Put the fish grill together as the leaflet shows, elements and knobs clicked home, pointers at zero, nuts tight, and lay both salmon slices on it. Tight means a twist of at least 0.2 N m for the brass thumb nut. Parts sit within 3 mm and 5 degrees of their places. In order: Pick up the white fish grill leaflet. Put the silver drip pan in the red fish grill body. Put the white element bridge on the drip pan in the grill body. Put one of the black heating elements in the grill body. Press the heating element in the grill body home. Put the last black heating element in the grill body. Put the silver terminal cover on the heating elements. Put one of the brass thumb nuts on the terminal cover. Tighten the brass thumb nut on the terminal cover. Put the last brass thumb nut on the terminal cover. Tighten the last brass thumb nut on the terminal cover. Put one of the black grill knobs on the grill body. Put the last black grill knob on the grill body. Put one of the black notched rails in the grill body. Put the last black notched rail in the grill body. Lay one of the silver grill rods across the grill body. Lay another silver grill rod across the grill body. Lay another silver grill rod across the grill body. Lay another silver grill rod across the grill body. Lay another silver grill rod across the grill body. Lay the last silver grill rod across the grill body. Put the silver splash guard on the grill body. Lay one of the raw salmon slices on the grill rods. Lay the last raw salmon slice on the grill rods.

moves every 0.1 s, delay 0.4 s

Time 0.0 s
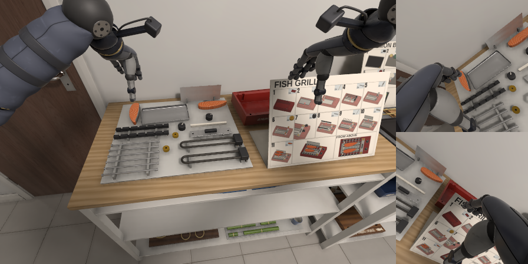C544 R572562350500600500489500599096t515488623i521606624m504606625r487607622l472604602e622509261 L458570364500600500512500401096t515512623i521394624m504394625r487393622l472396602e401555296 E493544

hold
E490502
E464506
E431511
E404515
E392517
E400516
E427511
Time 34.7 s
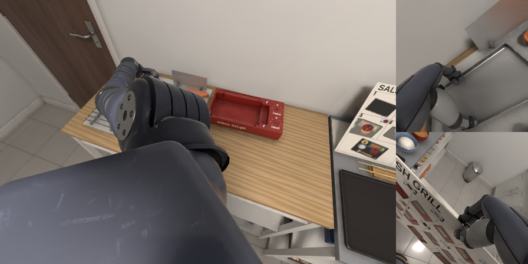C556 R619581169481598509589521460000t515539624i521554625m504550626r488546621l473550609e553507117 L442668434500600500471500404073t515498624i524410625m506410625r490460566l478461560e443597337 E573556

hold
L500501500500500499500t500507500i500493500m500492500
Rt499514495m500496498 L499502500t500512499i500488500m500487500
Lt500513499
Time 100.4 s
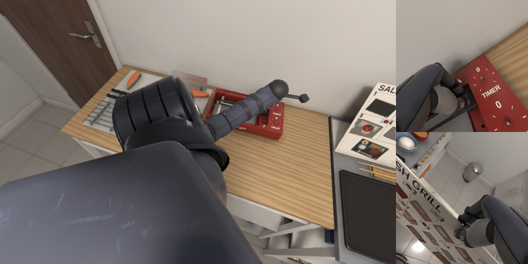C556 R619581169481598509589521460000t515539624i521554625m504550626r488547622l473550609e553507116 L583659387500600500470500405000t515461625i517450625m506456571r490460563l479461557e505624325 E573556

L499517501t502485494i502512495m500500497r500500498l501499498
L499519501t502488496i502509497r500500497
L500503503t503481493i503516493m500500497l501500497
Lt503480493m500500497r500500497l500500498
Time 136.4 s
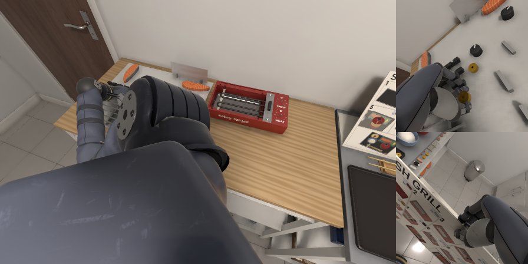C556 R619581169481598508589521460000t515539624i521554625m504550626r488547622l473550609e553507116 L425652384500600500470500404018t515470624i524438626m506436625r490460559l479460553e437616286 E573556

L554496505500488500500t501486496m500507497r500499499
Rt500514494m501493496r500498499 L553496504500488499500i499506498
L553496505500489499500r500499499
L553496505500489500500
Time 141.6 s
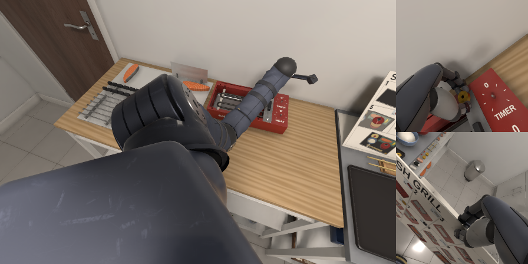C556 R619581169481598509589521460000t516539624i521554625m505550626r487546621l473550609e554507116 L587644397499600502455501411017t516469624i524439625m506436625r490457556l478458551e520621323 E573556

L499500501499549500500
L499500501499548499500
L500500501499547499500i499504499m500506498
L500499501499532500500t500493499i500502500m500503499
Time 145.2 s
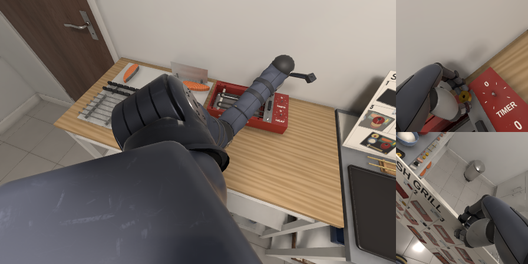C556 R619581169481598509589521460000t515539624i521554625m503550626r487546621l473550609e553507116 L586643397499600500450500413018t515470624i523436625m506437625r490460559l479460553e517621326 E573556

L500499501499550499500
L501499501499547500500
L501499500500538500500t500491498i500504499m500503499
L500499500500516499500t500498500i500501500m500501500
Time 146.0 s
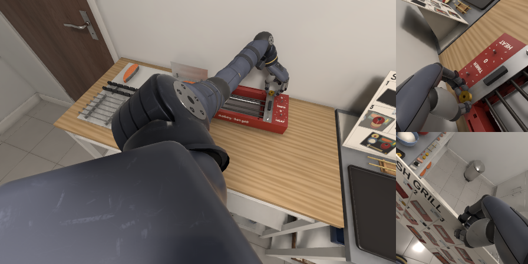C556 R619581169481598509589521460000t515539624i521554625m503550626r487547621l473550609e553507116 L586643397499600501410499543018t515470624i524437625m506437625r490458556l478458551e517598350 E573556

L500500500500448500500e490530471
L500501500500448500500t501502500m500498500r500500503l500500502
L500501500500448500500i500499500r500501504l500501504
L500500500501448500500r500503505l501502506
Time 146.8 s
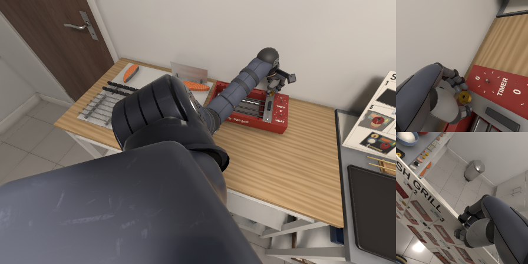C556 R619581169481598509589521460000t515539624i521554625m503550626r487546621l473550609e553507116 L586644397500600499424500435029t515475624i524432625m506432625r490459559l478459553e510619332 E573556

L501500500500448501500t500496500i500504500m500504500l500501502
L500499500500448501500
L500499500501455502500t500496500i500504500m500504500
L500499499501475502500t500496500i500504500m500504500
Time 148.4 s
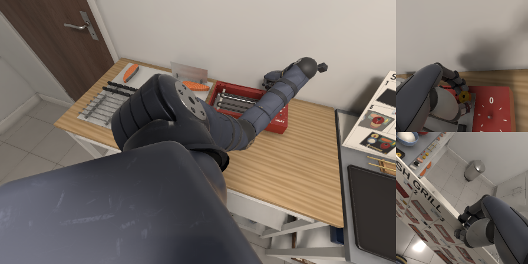C556 R619581169481598509589521460000t515539624i521554625m503550626r487546621l473550609e553507116 L586643397500600499516499401018t516470624i524437625m506436625r491460563l479461557e532616321 E573556

L499500501499552499500m499507497r500499498l500499498
L500500501499552499500
L500500501499553499500
L499500501499552499500r500499499l500499499
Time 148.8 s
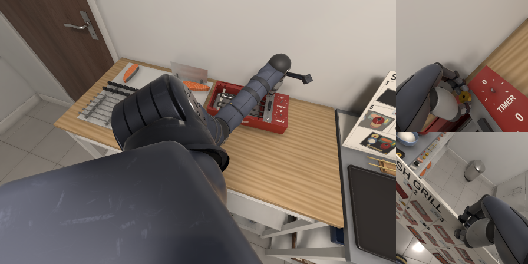C556 R619581169481598509589521460000t515539624i521554625m503550626r487547621l473550609e553507116 L586643397499600500440500420018t515470624i524438625m507436625r490460559l479461554e514620328 E573556

L500500501499548500500
L500500501499544500500t500488497i499505499m500505498
L500499501499525500500t500495499i500502500m500502500
L500499501499501500500t499500500i500499500m500499500r500501501l500501501
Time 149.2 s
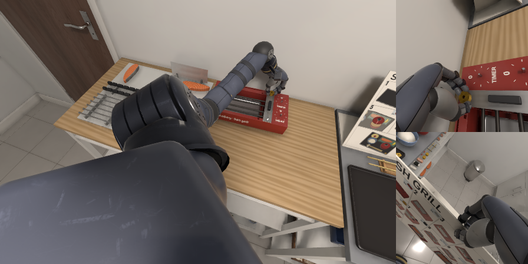C556 R619581169481598509589521460000t515539624i521554625m503550626r487547621l473550609e554507116 L586643397499600501401499488018t515470624i524438625m506437625r490460557l479460552e508612342 E573556

L500500500499478500500t499502500i500498500m500498500e486522489
L500501500499459500500t499503500i500497500m500496500
L499501500500450500500t500503500i500496500m500495500
L499500500500448500500m500497500e484532473
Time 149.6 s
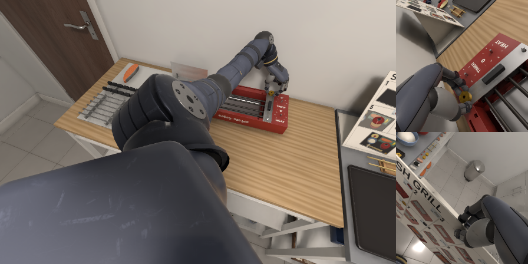C556 R619581169481598509589521460000t515539624i521554625m503550626r487546621l473550609e553507116 L586643397500600501411499545019t517471625i524438625m506437625r490459557l478459551e516598350 E573556

L500499500500449500500m500498500r500500502l501500502
L501499500500449500500i500498500r500500503
L501500500501449500500r500501504l501501505e519516471
L500501500501448501500r500499505l500501504
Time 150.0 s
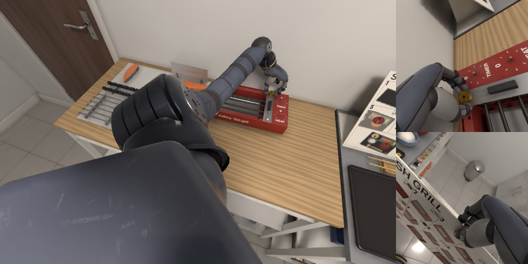C556 R619581169481598508589521460000t515539624i521554625m503550626r487547621l473550609e553507116 L586644397499600500400499495025t515474625i524435625m506433625r490460557l478460552e509610343 E573556

L500500500500448501500i500499500m501499500l500501504
L501499500500449501500r500499503
L501500500500449501500l500500502
L501500500500449501500t499496499i500501500m500502500r500500502
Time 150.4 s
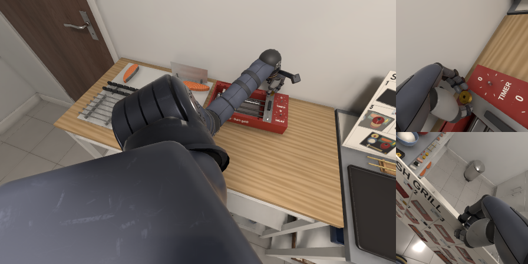C556 R619581169481598508589521460000t515539624i521554625m503550626r487547621l473550609e553507116 L586644397501600500432500426029t516475625i524432625m506431625r490460561l479460555e511619331 E573556

L501500500500448502500t499493499i500504500m500505500
L500499500500450502500
L500498499500466502500t500501500i500504500m500505500
L500498499500487501500i500504500m500505500
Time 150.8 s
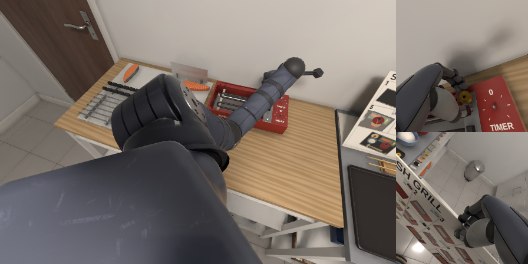C556 R619581169481598508589521460000t515539624i521554625m503550626r487547621l473550609e553507116 L586644397501600500504499400030t516475625i524431625m507431625r491459565l479461559e527618322 E573556

Li500504500m499500500
Lt501496500i499500500m500501499
Lt501492498i499501499m500502498r500500497l500499498
Ll501500497
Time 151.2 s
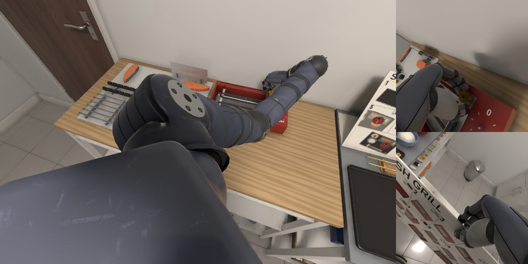C556 R619582169481598509589521460000t515539624i521554625m503550626r487547621l473550609e553507116 L586644397500600500566500425022t514471624i524435625m507435625r491459566l479461560e543606323 E573556

Rt497515494i499492497m501494497 L500500500500508500500t500493498i500504499m500503499l501500497
L500500501500529500500t500493499i500505499m500505499r499500497l501500498
L500500501500546500500t500492499i499506499l500500498e463533496
L500500500500552500500t501491498r500500497l500500498
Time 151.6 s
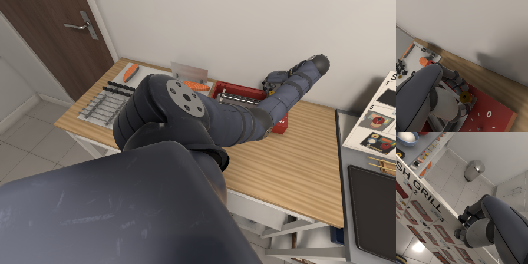C556 R619581169481598509589521460000t515539624i521554625m503550626r487547621l473550609e553507116 L586644397500600500567500426020t515471624i523436625m506437625r491459566l478461559e544605323 E573556

L500500500500553500500t501489497m500505498r500500497l500499498
L500500500500553500500t501488497i499506498m500506498l501499498
L500500500500552500500t501487497i499507498r500499497l500499498
L500500500499552500500l500499498
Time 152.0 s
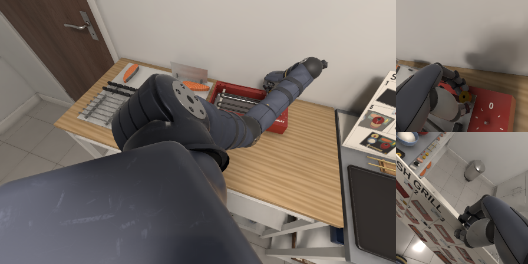C556 R619581169481598509589521460000t515539624i521554625m503550626r487547621l473550609e553507116 L586644397500600500534500406019t515471624i524437625m506437625r490459562l479461556e535614322 E573556

L500500500499553499500t501487496r500499498
L500500500499553499500i499506498l500499499
L500500500499553499500
L500500500499553500500r500499499
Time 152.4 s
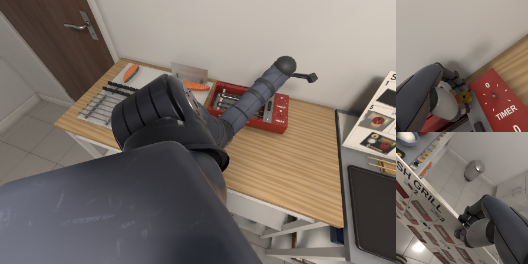C556 R619581169481598509589521460000t515539624i521554625m503550626r487547621l473550609e553507116 L586644397499600501456500410018t515470624i523437625m506437625r490459559l479460553e517621326 E573556

L500500500499551500500
L500500500499548499500
L500500500499543499500t500489497i500505499m500505498
L500499499t500496499i500502499m500502499
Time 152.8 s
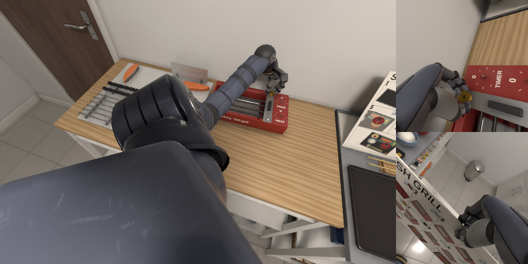C556 R619581169481598509589521460000t515539624i521554625m503550626r487547621l473550609e554507116 L586644397499600501404499470018t515470624i523437625m506438625r490458557l478458552e508614339 E573556

L500499499500499500500t500501500i500499500m500499500
L500500500500477500500t500502500i499497500m500497500
L499500500500460500500t500502500i500496500m500496500e474536480
L499500499500451500500t500503500i500496500m500495500
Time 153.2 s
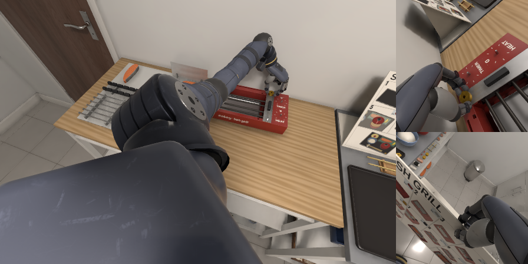C556 R619581169481598509589521460000t515539624i521554625m503550626r487547621l473550609e553507116 L586644397500600500409500541018t516470624i524437625m506438625r490458556l478458551e516598350 E573556

L500500499501448500500m500497500
L500500500501448500500m500497500r500500503l500502502e495527472
L500500500500449500500i500499500r500501504l501502503
L500500501500449500500r500503504l501503504
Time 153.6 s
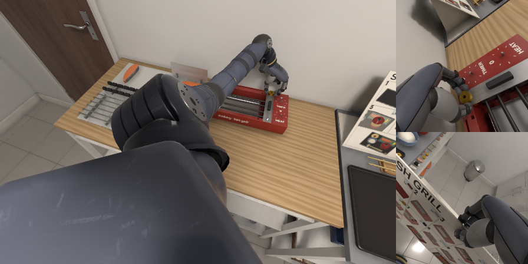C556 R619581169481598508589521460000t515539624i521554625m503550626r487547621l473550609e553507116 L586644397499600500401499514024t515473624i523435625m506435625r490458556l478458551e511606346 E573556

L500500501501448500500r500501505l501501505
L501500500501448501500r500501505l500500504
L501499500501448501500r500499503
L500499500501448501500r500500502l500500502
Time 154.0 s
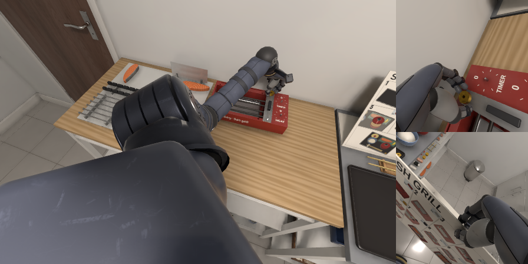C556 R619581169481598508589521460000t515539624i521554625m503550626r487547621l473550609e553507116 L586644397500600499426499433029t515476624i524432625m506431625r490458559l479460554e510619332 E573556

L500500500500449501500t500497500i500501500m500502500r500500502
L501499500500449502500t500495500i500504500m500504500
L500499500500450502500t500495500
L500499499500466501500t500495500i500504500m500504500
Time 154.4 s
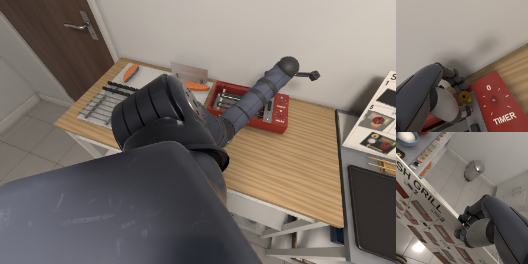C556 R619581169481598508589521460000t515539624i521554625m503550626r487547621l473550609e553507116 L586644397501600499486500401030t515476624i524431625m506431625r490460564l479461558e522619325 E573556

L500498499500486501500t500501500i500504501m500504501
L499499500i500504500m500499500
Lt500496499i500501499m500501499
L500500500500502500500t501489497i499502498m500503498r500500498l500499498
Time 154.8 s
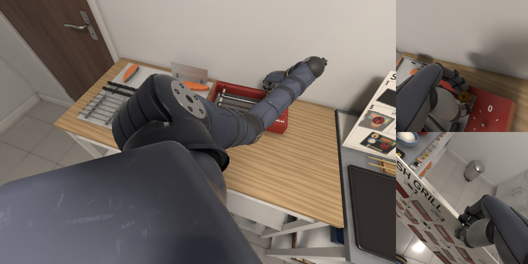C556 R619581169481598509589521460000t515539624i521554625m503550626r487547621l473550609e553507116 L586644397501600500559499419023t515472625i524434625m506434625r490460566l479461559e540608323 E573556

L500500500500519500500t501490498r500500497l501500497
L499500500500540500500t500493498l501500497
L499499500500550500500t500493498i500503499m500504499r500500497l501500498e458534497
L499500501500553500500t500491498i500505499r500500497l500500498
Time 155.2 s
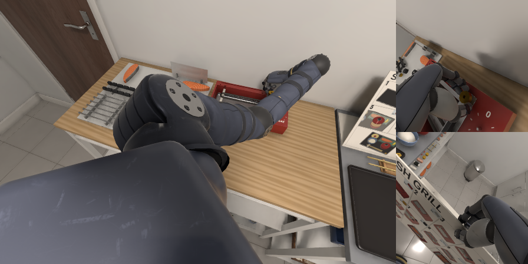C556 R619581169481598509589521460000t515539624i521554625m503550626r487547621l473550609e553507116 L586644397500600500569500427022t515473625i524437625m507435625r490460566l479461559e544604324 E573556

L499500501500553500500t500490497m499505498l500500498
L499500500500553499500t500488497i499505499r499500497l500500498
L500500501500553499500t500486497i499506499m500506498l500499498
L499499501500553499500t500487496r500499497l500499498
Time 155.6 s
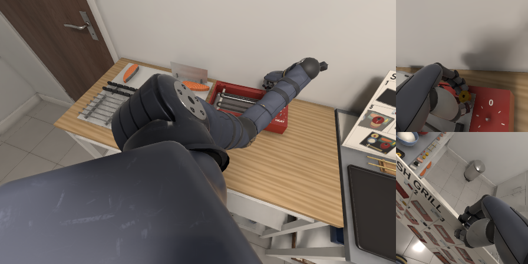C556 R619581169481598509589521460000t515539624i521554625m503550626r487547621l473550609e553507116 L586644397500600500526500403019t516470624i523436625m507436625r491460563l479461556e532615323 E573556

L499500501499553499500l500499498
L500500501499553500500t500487496r500499498
L500500501499553500500
L500500501499553499500i499505498r499499499l500499499
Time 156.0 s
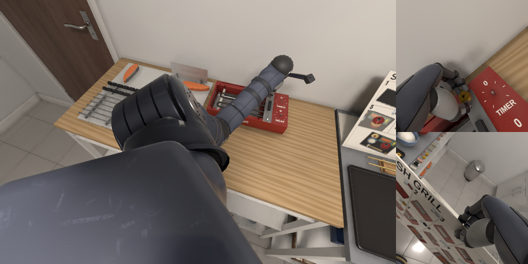C556 R619581169481598509589521460000t515539624i521554625m503550626r487547621l473550609e553507116 L586644397499600500447500415018t515470624i524437625m506436625r490460559l479460554e514620328 E573556

L500500501499550499500
L500499501498546500500
L500499501498534500500t500492498i500502499m500503499
L501499500499511499500t500499500i500501500m500501500
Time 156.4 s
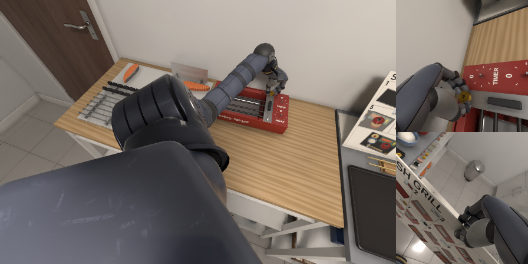C556 R619581169481598509589521460000t515539624i521554625m503550626r487547621l473550609e554507116 L586644397499600501402499480018t515470624i524438625m507436625r490459557l479459552e507612341 E573556

R500499500 L501499500500487500500t500501500i500499500m500498500
L500500500499467500500t499502500i500498500m500497500e478530485
L499500500499454500500t500503499i500496500m500496500
L500500499500449500500i500496500m500496500
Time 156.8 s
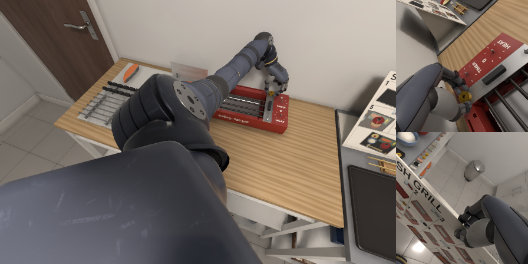C556 R619581169481598509589521460000t515539624i521554625m503550626r487547621l473550609e553507116 L586644397500600501410499544018t516470624i524437625m507437625r490458557l478458551e516598351 E573556

L500500500500448500500t500502500m500498500e490529473
L500500500500448499500m500499500r500501504l501502503
Rt498515495i499491497m501494498r500499500 L501500500501448500500i500499500m500499500l500501503
L501500500500448501500l500502506
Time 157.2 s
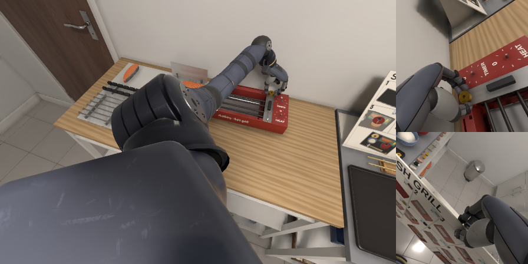C556 R619581169481598508589521460000t515539624i521554625m503550626r487547621l473550609e553507116 L586644397499600500400499504024t515473624i524435625m507434625r490458557l478458551e509608345 E573556

L501499500500448500500r500501505
L501500500500448501500l500500503
L501500500500447501500r500500504l501500502
L501500499500447501500r500500502l501500502
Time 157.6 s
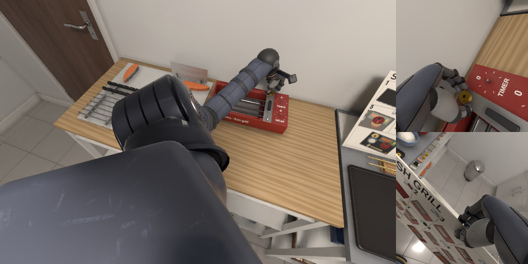C556 R619581169481598508589521460000t515539624i521554625m503550626r487547621l473550609e553507116 L586644397500600500427500432029t515475624i524432625m507431625r490459560l478460553e508618334 E573556

L501500499500448502500t500495500i500503500m500504500
L501499500500448502500r500500501
L500498500500456501500t499495500m500504500
L500498499500477501500t500501500i500503501m500504501
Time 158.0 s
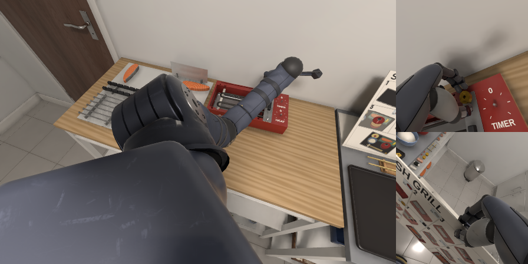C556 R619581169481598508589521460000t514539625i520554625m504550627r487547622l473550609e553507116 L586644397501600500498500400029t515475624i524432625m507431625r490460564l478461558e524618325 E573556

L500499499500493501500t500501500i500503501m500504501
Li500504500m499500500
Li500506500
L500500500499509500500t500496499i499503499m500504498
